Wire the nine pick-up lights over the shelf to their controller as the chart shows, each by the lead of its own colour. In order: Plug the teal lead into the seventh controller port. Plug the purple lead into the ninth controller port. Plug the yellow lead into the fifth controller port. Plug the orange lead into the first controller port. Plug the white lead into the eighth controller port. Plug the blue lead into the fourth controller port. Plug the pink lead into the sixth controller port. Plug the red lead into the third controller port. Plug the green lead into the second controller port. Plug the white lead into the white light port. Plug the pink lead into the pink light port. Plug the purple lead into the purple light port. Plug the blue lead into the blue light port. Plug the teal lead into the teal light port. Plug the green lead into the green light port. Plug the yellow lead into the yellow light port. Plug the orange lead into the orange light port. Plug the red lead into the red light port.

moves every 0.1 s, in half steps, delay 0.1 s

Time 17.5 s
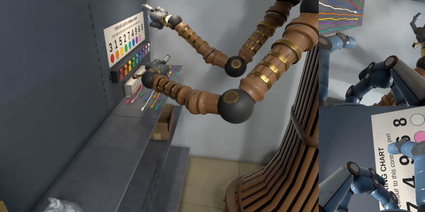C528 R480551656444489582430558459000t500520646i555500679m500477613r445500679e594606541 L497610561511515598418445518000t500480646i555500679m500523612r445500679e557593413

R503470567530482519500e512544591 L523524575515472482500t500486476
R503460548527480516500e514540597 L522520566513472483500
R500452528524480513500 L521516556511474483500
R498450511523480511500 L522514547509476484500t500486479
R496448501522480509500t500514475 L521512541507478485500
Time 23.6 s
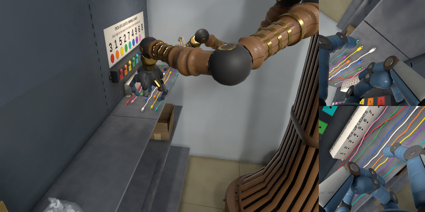C528 R508623610432568528563573474000t500520644i542500683m500477612r458500683e640620634 L480626510491593535471531409000t500480646i555500679m500523611r445500679e544551398

Ri493500501r507500501
Ri492500500r508500500
Rt500514479i490500499r510500499 Lt500486477
Rt500514478i489500498r511500498 Lt500486475
Ri488500497r512500497
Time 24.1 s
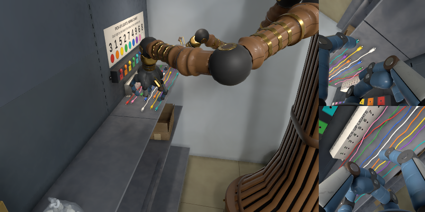C528 R508623610432568528563573474000t500520646i531500683m500477611r469500683e640620634 L480626510491593535471531409000t500480645i555500679m500523611r445500679e544551398

Ri488500497r512500497 Lt500486480
Rt500514476i492500497r508500497 L505500502t500498498m500501500
L508510516t500498498
Rt500514479 L512522534t500498498
L517534551498498501500t500498498e478514540
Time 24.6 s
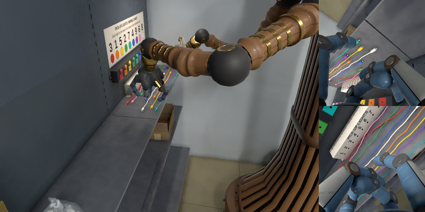C528 R509623610432568528563573474000t500520644i518500679m500477612r482500679e640620634 L481627512491593535471531410000t500482647i555500679m500523611r445500679e543552399

L520542561t500498498m500501500e475516548
Rt500514479 L523548568t500498498
Rt500514478 L524552570t500498498m500501500
Rt500514479 L516552562m500501500
Rt500513481 L507548549t500498498m500501500
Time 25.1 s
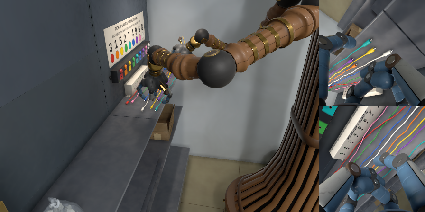C528 R508623610432568528563573474000t500520644i518500679m500478612r483500679e640620634 L486642531491594534471530409000t500484651i555500679m500524609r445500679e538560414

L504540535m500501500e489520540
L502530523t500498498
Rt500514480 L502516512t500498498m500501500
hold
Rt500514478
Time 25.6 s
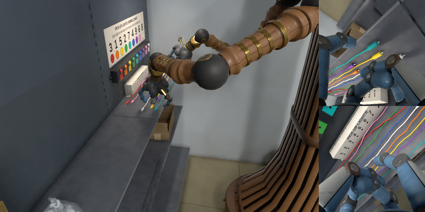C528 R508623610432568528563573474000t500520647i518500679m500477612r483500679e640619634 L486650537490594534471530409000t500484651i555500679m500524610r445500679e536564420

Rt500514479
Rt500513481 Li499500500r501500500
Lt500498497
Rt500513481 Lm500501500
Li498500500r502500500
Lm500501500
Rt500514478 Lt500498498i498500500r502500500
Rt500514479 Li498500499r502500499
Rt500513481 Li498500499r502500499
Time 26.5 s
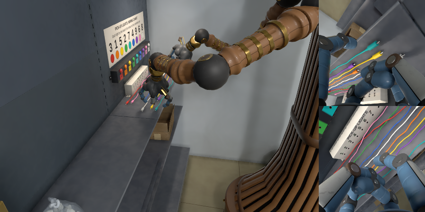C528 R508623610432568528563573474000t500520645i518500679m500478612r483500679e640619634 L486650537490593534471530409000t500484652i552500679m500525610r448500679e536564420

Lt500498498i498500500r502500500
Rt500513481 Li498500500r502500500
Lt500498498
Rt500514480 Li498500499r502500499
Rt500514478 Li498500499r502500499
Rt500514479 Lt500494492i495500499m500501502r505500499
Rt500513482 Lt500494493i495500499r505500499
Rt500513482 L502500499i495500498m500501501r505500498
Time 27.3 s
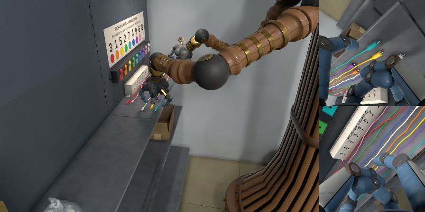C528 R508623610432568528563573474000t500520645i518500679m500478612r483500679e640619634 L486650537490593534471530409000t500483650i547500678m500525611r453500678e536564419

L501504497t500495494i495500498r505500498
L503508497500502500500t500495494i495500498r505500498
Rt500514480 L503510497t500495494i495500498r505500498
Rt500514478 L503510497t500495494i495500498r505500498
Rt500514479 L504510499t500495494i495500498r505500498
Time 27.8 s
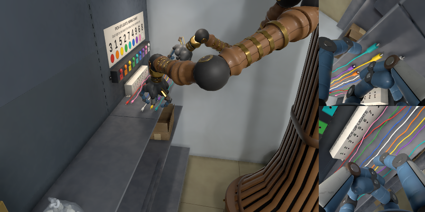C528 R508623610432568528563573474000t500520647i518500679m500478612r483500679e640619634 L486651536491594534471530409000t500482648i540500675m500525610r460500675e537565419

Rt500513482 L504510499500502500500i495500498r505500498
Rt500513482 L501510497t500495493i495500498r505500498
L501510497t500495494i495500498r505500498
L504510499501502502500t500495494i495500498m500501501r505500498
Rt500514480 L504510499i495500498r505500498
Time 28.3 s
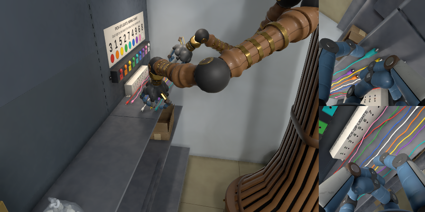C528 R508623610432568528563573474000t500520647i518500679m500478612r483500679e640619634 L486655536491594534470530410000t500482648i532500672m500524610r468500672e537567420

Rt500514478 L503510497i495500498r505500498
Rt500514479 L503510497t500495494i495500498r505500498
Rt500513482 L503510497500502500500i495500497r505500497
Rt500513482 L503510497t500495494i495500497r505500497
L502508499i495500497r505500497
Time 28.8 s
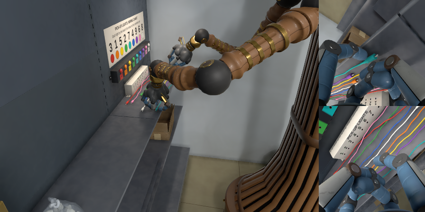C528 R508623610432568528563573474000t500521647i518500679m500478612r483500679e640619634 L486658535491593535468530410000t500482648i524500668m500525610r476500668e538569420

L502506499i495500497r505500497
Rt500513480 L502506499i496501497r504500497
Rt500514478 L502506499t500495494i496501497m500501500r504500497
Rt500514479 Li496502497r504500497
Rt500513482 L503502501t500495494i496502497r504500497
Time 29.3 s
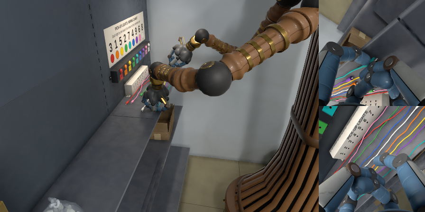C528 R509623610432568528563573474000t500521646i518500679m500478612r483500679e640619634 L486660535491593535468530410000t500481647i517499662m500524610r482500664e539570420

Rt500513482 L503502501t500495494i496502497r504500497
Li496501497r504500497
L502498499i496500497m500501500r504500497
Rt500513480 Li496499497r504500497
Rt500514478
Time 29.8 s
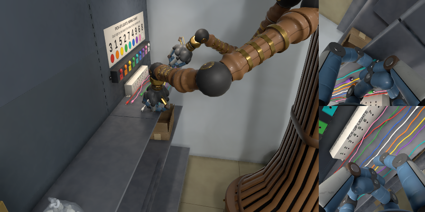C528 R508623610432568528563573474000t500520647i518500679m500478611r483500679e640619634 L486661535491593535468530410000t500481647i513501659m500524609r486500660e539570420

Rt500514479 Lt500495494
Rt500513482
L502494499
L502492499i496500497
L502488499t500495494i497500497
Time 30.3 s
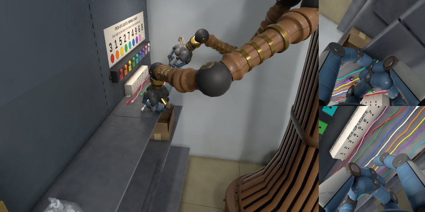C528 R508623610432568528563573474000t500521647i518500679m500478612r483500679e640619634 L486660535491593535468530410000t500480646i513501659m500523610r487500660e539570420

Rt500513480 L502486499e492488503
Rt500514478 L500476494500502500500
Rt500514479 L495466487500504500500
Rt500513482 L483468476500512500500
R501498497 L471482468502522499500
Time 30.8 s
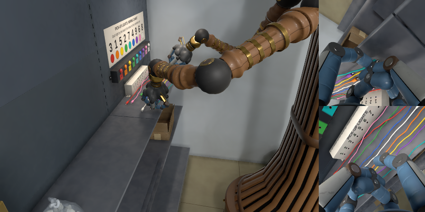C528 R508623610432568528563573474000t500521645i518500679m500478612r483500679e640620634 L485655534491593535467530411000t500480646i513501659m500523609r487500660e538566418

R496500478502498499500e485502488 L464492464503528501500
R492502454503496501500e473502484 L461496463503530501500
R487504430504494501500t500513480e462498482 L464498464503530501500
R486504416506492500500t500514478e451496477 L469498467503530501500
R485502406507492502500t500514479 L474498469503530501500
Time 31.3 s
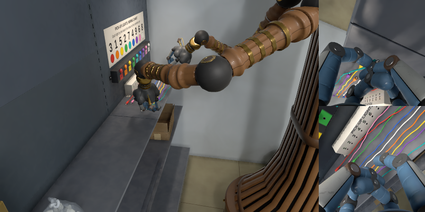C528 R506624601432568527564573478000t500520647i518500679m500478611r483500679e635620631 L476653525500593538445532423000t500481647i513501659m500523609r487500660e538564417

R481502402505492502500t500513482 L480498473502530499500
R481504401505490502500 L483498476501530502500
R481504401507490502500 L484498478501530502500e486496526
R483504402507490502500 L485498478501530502500e485494529
R483504402504490501500t500513480 L485498478501530502500e486498533
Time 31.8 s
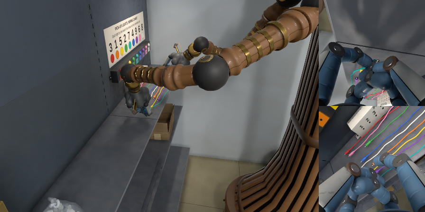C528 R499625574429566526565575488000t500521647i518500679m500478611r483500679e619618623 L469653517511592538425533443000t500480646i513501659m500523609r487500660e536564420

R481504402505488502500t500514478 L485498478502530499500e486498537
R479508403505486502500t500514479 L485498478502530499500
R479518408501482504500t500513482 L486498480501530502500
R477526413497478503500 L486496480501530502500
R476538417493472505500 L487496481501528502500
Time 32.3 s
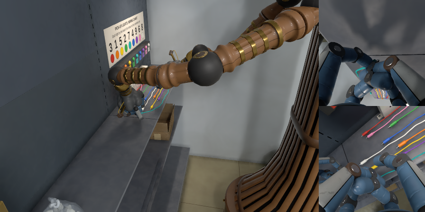C528 R492628546426564520565576499000t500521646i517500679m500478612r483500679e603614612 L464653510522591535411533468000t500481647i513501659m500523609r487500660e533563427

R474546422489468506500 L487498483501526502500
R474552429489466506500t500513480m500497501 L491498488500520500500
R473554431488464507500t500514478 L495496491500514500500
R475550437488466507500t500514479
R478544446489470506500t500513482 L502498499498502501500
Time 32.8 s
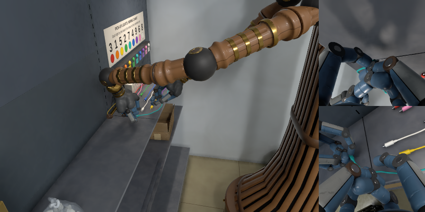C528 R482643521421561491560579513000t500521645i517500679m500478611r483500679e601613609 L461653506529591531406533490000t500480646i513501659m500523609r487500660e531562436

R484536457491476503500e496496499
R488524473492482503500t500513482
R496512489494488502500
hold
Rt500513479
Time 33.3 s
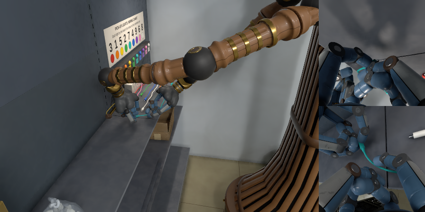C528 R478650511422558475555582518000t500521647i517500679m500478611r483500679e600612609 L461653505529591530406533490000t500480646i513501659m500523609r487500660e530562436

R503498503t500513480
R501498502500500500500t500513482
R492496496502504495500
R483492494504508488500
R474488488506510481500t500513482
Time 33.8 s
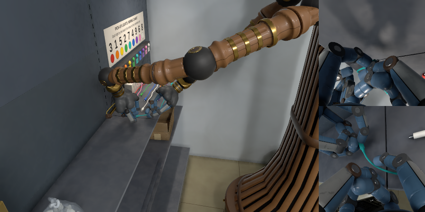C528 R477650510423560477558580517000t500521647i517500679m500478611r483500679e595609607 L461653505529591530406533490000t500480646i513501659m500523609r487500660e530562436

R469486486506512476500t500513480
R467490485506512476500t500513479
R465498485506510481500t500513480
R473506491502506489500t500513482
R483512495
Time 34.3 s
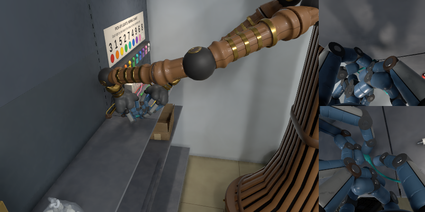C528 R468649507434574487573567514000t500521645i517500679m500478611r483500679e581599597 L460653505529591530406533490000t500480646i513501659m500523609r487500660e530562436

R493512498t500513482
Rm500496501
R502502499
Rt500513479 L507496506
Rt500513480 L507496506499500503500
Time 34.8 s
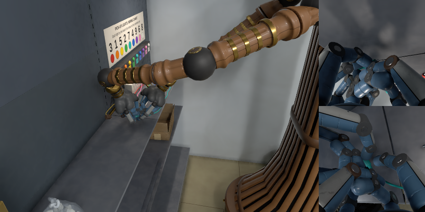C528 R465650507435575487574566513000t500521647i517500679m500478611r483500679e580598595 L460653505529591531406534490000t500481647i513501659m500524608r487500660e530562436

Rt500512482
L507496506498500501500
hold
Rt500513482i491500498r509500498
Rt500513481
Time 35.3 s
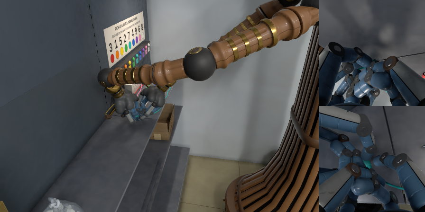C528 R465651506435575487574566513000t500521646i517500679m500478611r483500679e580598595 L460653505529590531406533491000t500480646i513501659m501524608r487500660e531562436

Rt500513479i491500497r509500497
Rt500513481i490500496r511499496
Ri488500495r511499495
Ri488500494
Rt500513483i485499491
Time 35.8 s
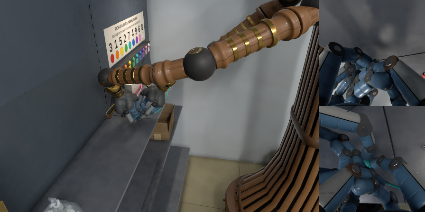C528 R465651506435575486574566513000t500521646i510500678m500478611r487501679e580598595 L460653505529590531406533491000t500480646i513501659m501524608r487500660e531562436

Rt500513482
Rt500513480i485498490r511499494
hold
hold
hold
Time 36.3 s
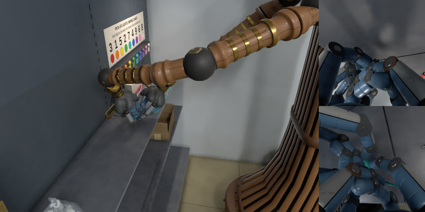C528 R465651507435575487574566513000t500521646i507499677m500478611r487501679e580598595 L460653505529591531406533491000t500480646i513501659m501524608r487500660e531562436

Rt500512483i507500501r496500500
Ri507501501r493500501
Rt500513482i507501501
Rt500513480i508501501
Ri506500501r500499499
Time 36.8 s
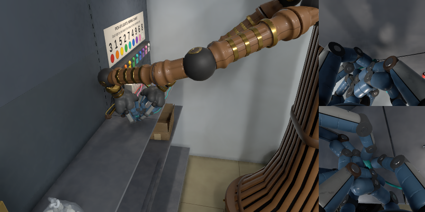C528 R465651506435575487574566513000t500521648i513500677m500478611r482501680e580598595 L460653505529591531406533491000t500480646i513501659m501524608r487500660e531562436

Ri503500502r502499499
Rt500512483
Rt500512483i499500501
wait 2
Rt500513482
Rt500513481
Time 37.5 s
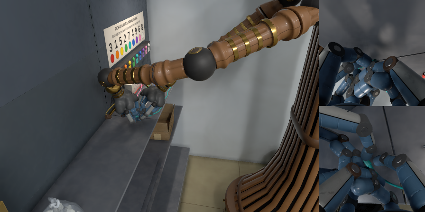C528 R465651506435575487574566513000t500521647i517500679m500478611r483500679e580598595 L460653505529590531406533491000t500480646i513501659m501524608r487500660e531562436

Rt500513480
R504498501501500504500
R506496500500500506500t500512483
R506496498501498504500
hold
Rt500513482
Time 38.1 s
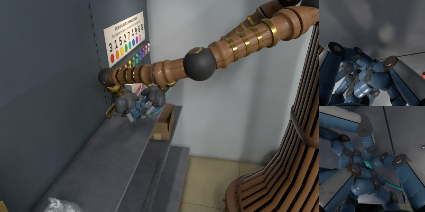C528 R465650507433573486572568513000t500521647i517500679m500478611r483500679e581599596 L461653505529591531406533491000t500480646i513501659m501524607r487500660e531562435

R506496498501500502500t500513481
Rt500513479
Rt500513480
R504498499t500512483i492500498r509500498
Rt500512483i490500497r510500497 L504498505
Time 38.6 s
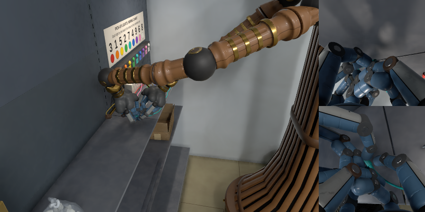C528 R465650507433573487572569513000t500521646i516500679m500478611r484500679e581599596 L461653505529591531406533491000t500480645i513501659m501524608r487500660e531562436

Ri490500496r511500495
Rt500513482i489500495r513499493
Rt500513481i488500494
Rt500513479i487500493
Rt500513480i485500491
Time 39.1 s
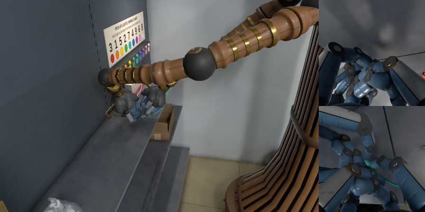C528 R465650507433573486572569513000t500521646i510500678m500478611r488501678e581599596 L460653505529591531406533491000t500480646i513501659m501524608r487500660e531562436

Rt500512483
Rt500512483
Ri485499490
hold
hold
